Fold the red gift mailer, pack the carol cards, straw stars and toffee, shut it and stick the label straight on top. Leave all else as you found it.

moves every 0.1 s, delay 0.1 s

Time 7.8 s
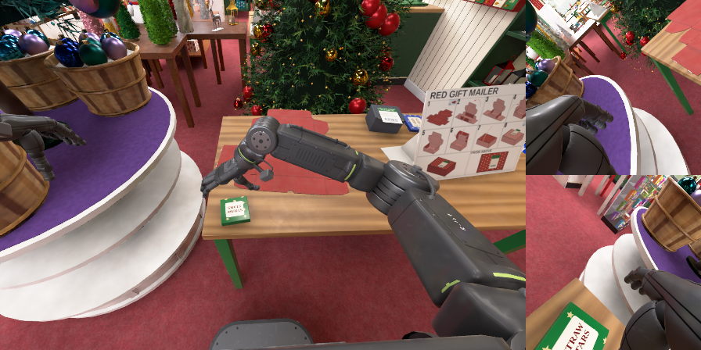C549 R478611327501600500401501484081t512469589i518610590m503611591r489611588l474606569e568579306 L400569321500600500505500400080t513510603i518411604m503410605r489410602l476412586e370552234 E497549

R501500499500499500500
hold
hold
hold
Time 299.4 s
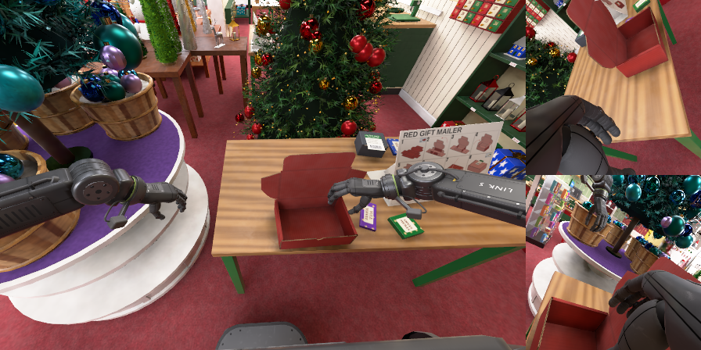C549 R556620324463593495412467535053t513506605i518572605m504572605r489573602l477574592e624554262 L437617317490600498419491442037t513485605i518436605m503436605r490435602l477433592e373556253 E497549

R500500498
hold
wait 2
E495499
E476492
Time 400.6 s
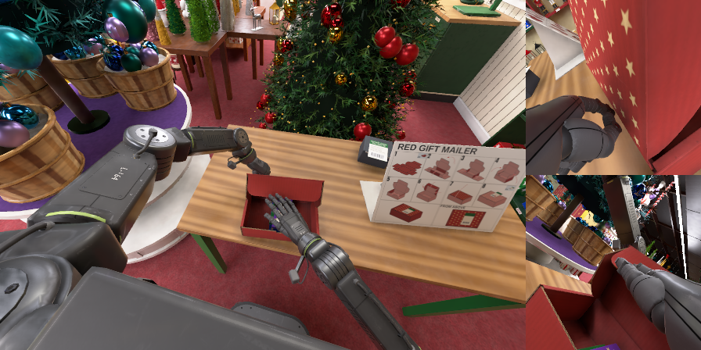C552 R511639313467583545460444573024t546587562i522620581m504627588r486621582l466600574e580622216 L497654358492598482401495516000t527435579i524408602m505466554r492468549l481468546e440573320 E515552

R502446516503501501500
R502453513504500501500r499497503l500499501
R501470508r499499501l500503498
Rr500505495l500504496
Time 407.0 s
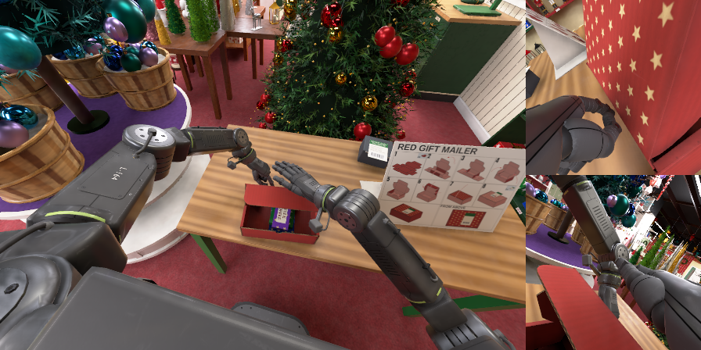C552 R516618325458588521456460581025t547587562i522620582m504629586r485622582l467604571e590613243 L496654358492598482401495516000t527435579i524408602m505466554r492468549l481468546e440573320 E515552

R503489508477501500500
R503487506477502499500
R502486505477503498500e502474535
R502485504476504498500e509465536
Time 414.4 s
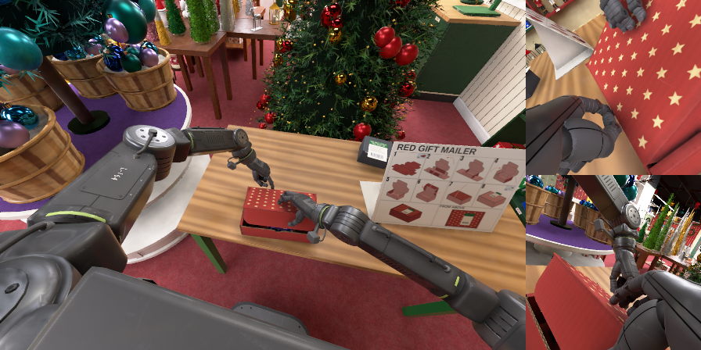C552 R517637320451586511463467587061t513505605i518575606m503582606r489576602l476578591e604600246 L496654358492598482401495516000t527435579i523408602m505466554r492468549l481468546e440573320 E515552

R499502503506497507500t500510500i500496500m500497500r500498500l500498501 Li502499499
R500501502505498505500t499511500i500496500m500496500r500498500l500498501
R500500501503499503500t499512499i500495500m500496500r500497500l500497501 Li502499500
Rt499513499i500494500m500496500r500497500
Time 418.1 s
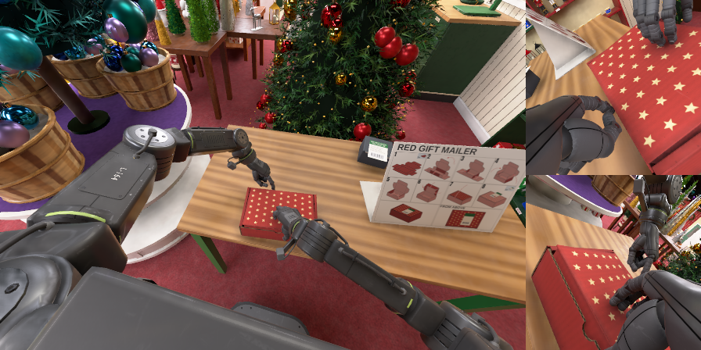C552 R514648311495600508465491593067t514500605i517579605m503581605r489578603l477576591e587615244 L497654358492598482401495516000t527435579i526405600m505466554r492468549l481468546e440573320 E515552

R500510493m501509499 Li499503501
R500506497500500500500l500502499 Li499502501
Rm500501500
hold
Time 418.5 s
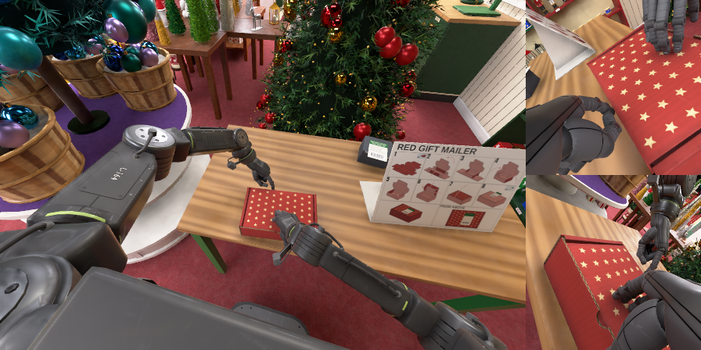C552 R513651310497600507465492593081t513494605i517586605m503591604r489585603l477585588e586615243 L496654358492598482401495516000t527435579i525407602m505466554r492468549l481468546e440573320 E515552

Rm500499501
Rm500498501
Rm500497501
R500494499 L500496502500498499500
R500477499500499501500i501499500m500496502 L500490508502493496500
R504462499m500496501 L500479512502490493500
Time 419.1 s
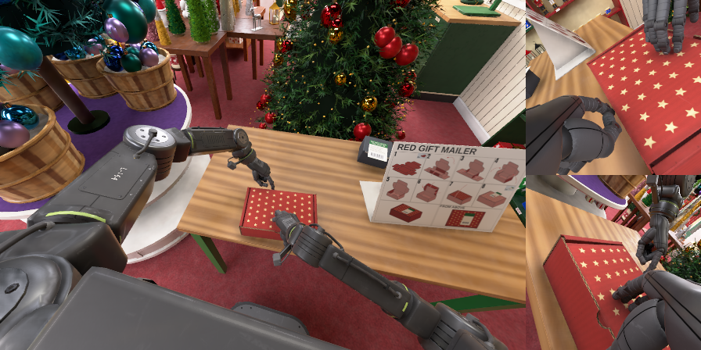C552 R513650309497600507465492593081t513494604i517585605m503589605r489585603l477585587e587615244 L497654358493598482401496515000t527435579i525408602m505466554r492468549l481468546e439573320 E515552

R511456499501500502500m500497500 L499465510500490490500
R524462500501501501500i500501500 L493458504497493490500
R540473500500502499500e531479497 L482457498495496491500
R552482500499504496500e537475491 L471462492494499493500e463491491
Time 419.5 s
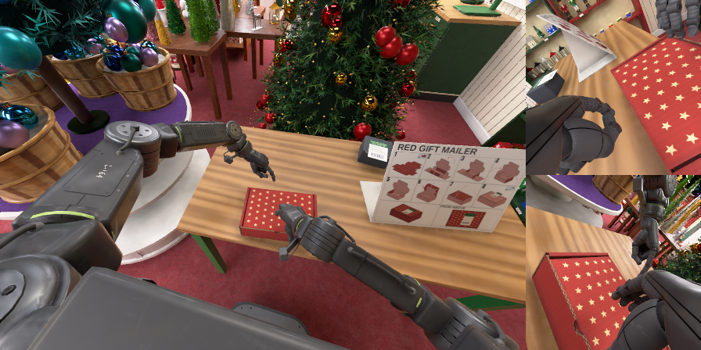C552 R517637309495600508465491593079t513494604i518585605m503585605r489585602l477585587e590612245 L496644361504598482400505505000t527435579i525408602m505466554r492468549l481468546e432569320 E515552

R558485500499505495500 L463466487493500494500
R559485498499505494500 L458468484493500495500
R558484496498505494500 L456469482492500495500
R558482494498506494500 L457469480493500495500
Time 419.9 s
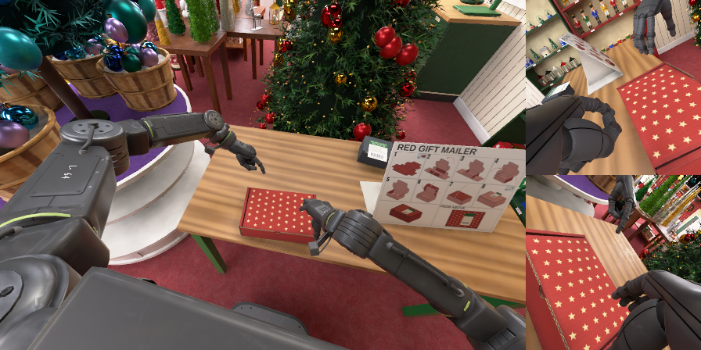C552 R538631309501600507469493595079t513494604i518585605m503585605r489585602l477585587e606601239 L484631357513596475401514502000t527435579i525408602m505466554r492468549l481468546e414565314 E515552

R558481493498506493500 L458469479493501495500
R557479492498507493500 L459470477493501495500
R556478490498507492500 L459470476493501495500
R555477489498507492500 L465475479494501496500
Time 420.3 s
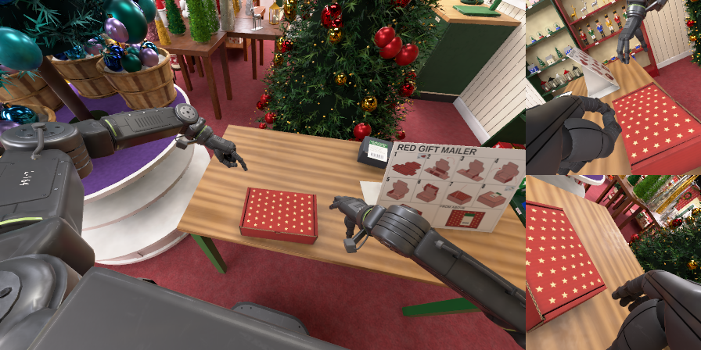C552 R556626308508600505475497597079t513494604i518585605m503585605r489585602l477585587e615593233 L471621351517593468402519502000t527435579i525408602m505466554r492468549l481468546e404562308 E515552

R555476488498507491500 L478484486
R546479489498506493500 L490493493
R529486493499504495500
R513494496
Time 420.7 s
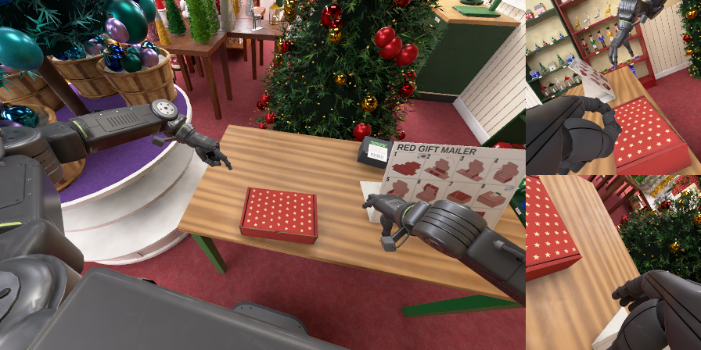C552 R576617304518598501484502599079t513494604i518585605m503585605r489585602l477585587e623578224 L462615346521591464403522501000t527435579i525408602m505466554r492468549l481468546e397560303 E515552

hold
hold
hold
R500500499
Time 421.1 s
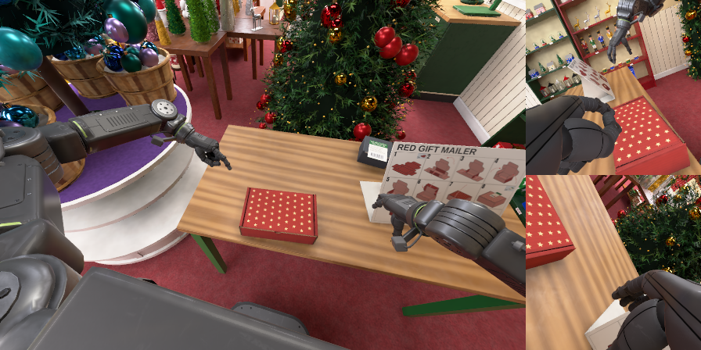C552 R578616303520598501485502599079t513494604i518585605m503585605r489585602l477585587e623577223 L462615346520591463403522501000t527435579i525408602m505466554r492468549l481468546e397560303 E515552

hold
L501499499
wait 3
Lt500501501
Lt499511512i498501501m500501509
Lt495534525i497502502m500495530r500500501
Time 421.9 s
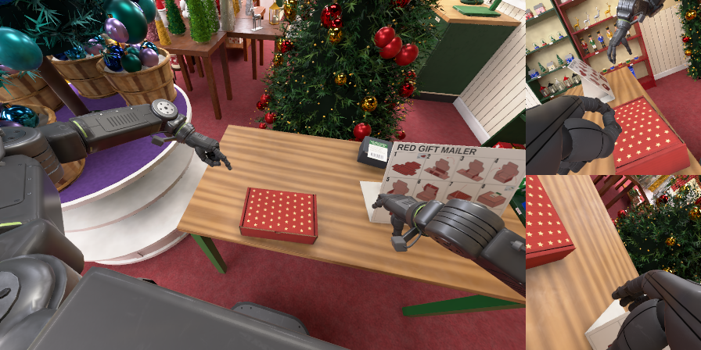C552 R578616303520598501485502599079t513494604i518585605m503585605r489585602l477585587e623577223 L462615346520591463403522501000t527436580i524408602m505467554r492468549l481468546e397560303 E515552

Lt491558524i496503502m500469547r500499503l501500501
Lt488562511m500450539r500498505l501499503
Lt489544500m500455520l501500502
Lt493523496m502471503r500499503
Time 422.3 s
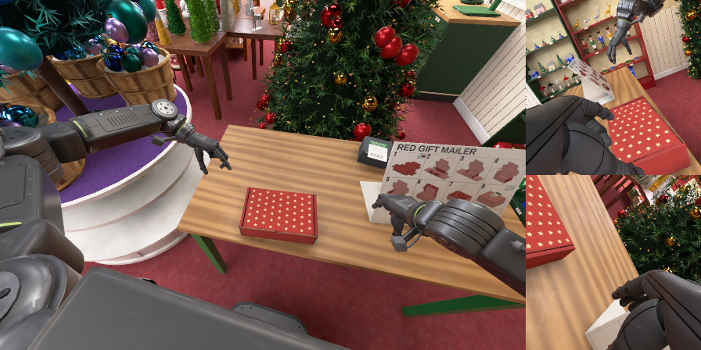C552 R578616303520598501485502599079t513494604i518585605m503585605r489585602l477585587e623577223 L462615346520591463403522501063t517496606i520410604m504431605r492467553l482468548e397560303 E515552

Lm501486500l500500501
hold
Lm500498500
L502501502499497501500l500499501
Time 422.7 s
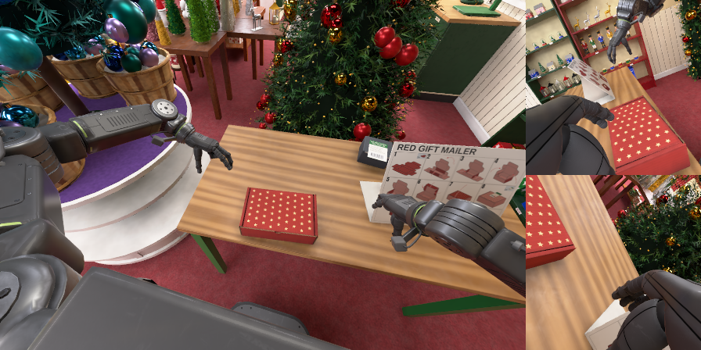C552 R578616303520598501485502599079t513494604i518585605m503585605r489585602l477585587e623577223 L462615346520591463403522501080t513511603i520410604m505410606r492466555l482468549e397560303 E515552

L507503507499493503500
L514507515498488506500
L521509523497481508500e512509509
L528512531497474509500e515515510
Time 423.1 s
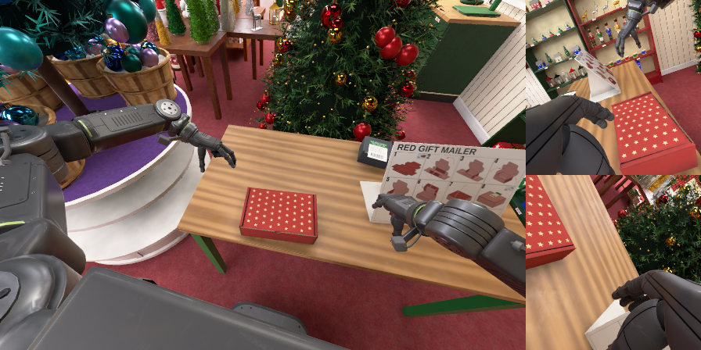C552 R578616303520598501485502599079t513494604i518585605m503585605r489585602l477585587e623577223 L466617351520591463402517489080t512511603i520410604m505411605r492466555l482467550e400561305 E515552

L534515539498466508500e516523508
L532519547505460504500e512526503
L518520548517459499500e499525492
L496516540531466497500e483521479
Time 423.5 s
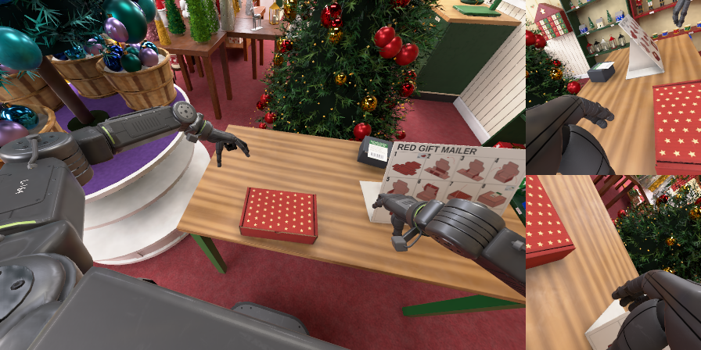C552 R578616303520598501485502599079t513494604i518585605m503585605r489585602l477585587e623577223 L476623366527593476415511449080t512511603i520410604m505411605r492466555l482467550e404568306 E515552

L474509526540473496500e468514466
L458503509540477494500
L446502493533477490500
L439502478524476485500e460485453
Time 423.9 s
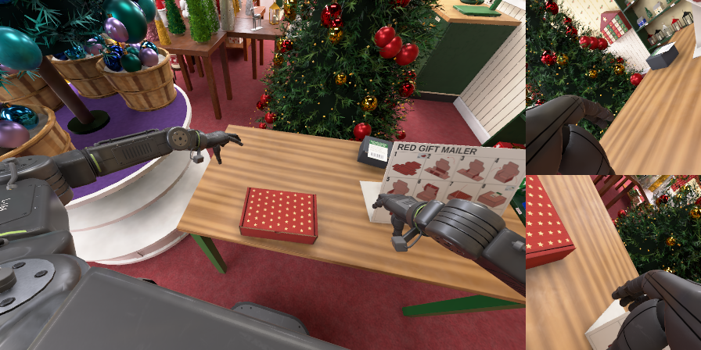C552 R578616303520598501485502599079t513494604i518585605m503585605r489585602l477585587e623577223 L465626374533591526434542437080t512511603i520411604m505411605r492466555l482467550e392571294 E515552

L435500467517476482500
L438493459513479480500
L442487455512482479500
L449482455511485480500
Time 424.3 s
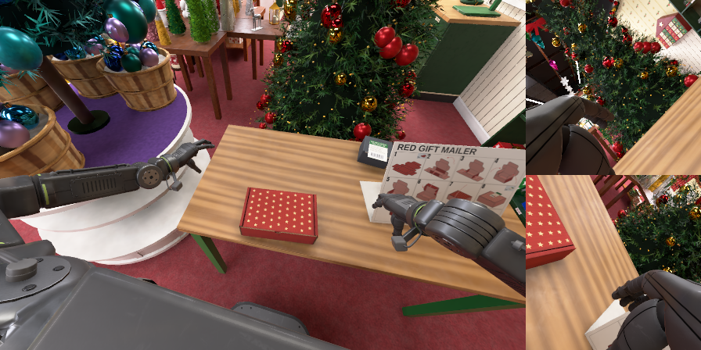C552 R578616303520598501485502599079t513494604i518585605m503585605r489585602l477585587e624577223 L447625365540578549460562433080t512511603i520411604m505411605r492466555l482467550e383565282 E515552

L456479457510489482500
L465478462508492485500
L473480469507494488500
L482484477505496491500
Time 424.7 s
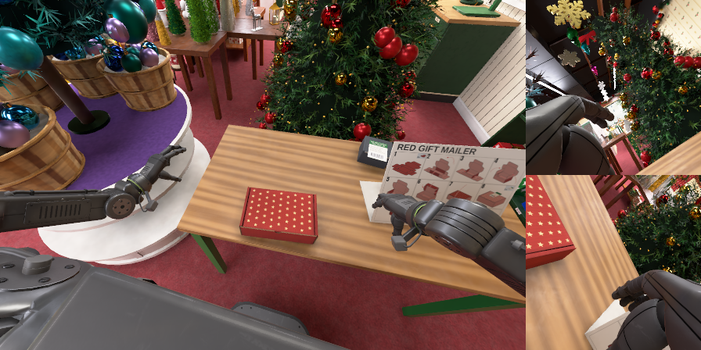C552 R578616304520598501485502599079t513494604i518585605m503585605r489585602l477585587e624578224 L431617351547561563485576437080t512511603i520411604m505411605r492466555l482467550e376553270 E515552

L489490486
hold
L498498497
L500499498
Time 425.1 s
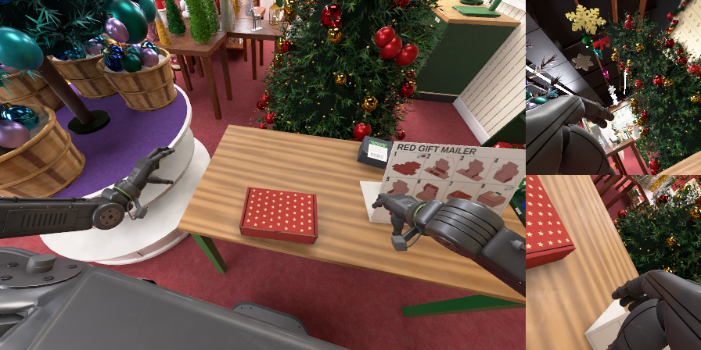C552 R578616304520598501485502599079t513494604i518585605m503585605r489585602l477585587e623578224 L428614347549558566490578439080t512511603i520411604m505411605r492466555l482467550e376551268 E515552

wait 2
B501500499
B503499492
B507497481
B511495469
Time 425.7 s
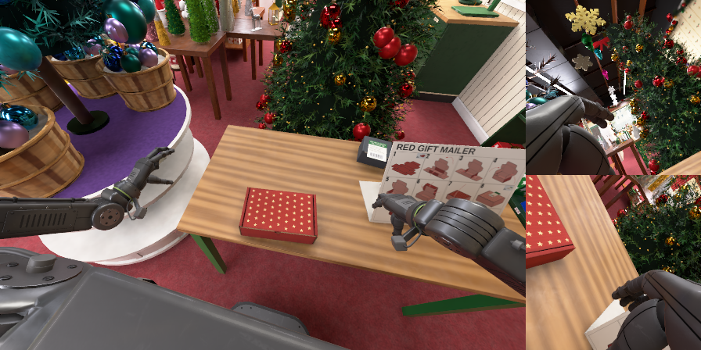C552 R578616304520598501485502599079t513494604i518585605m503585605r489585602l477585587e624578223 L428614347549558566490578439080t512511603i520411604m505411605r492466555l482467550e377551270 E515552

B516493459
B520492448
B523490439
B525489432
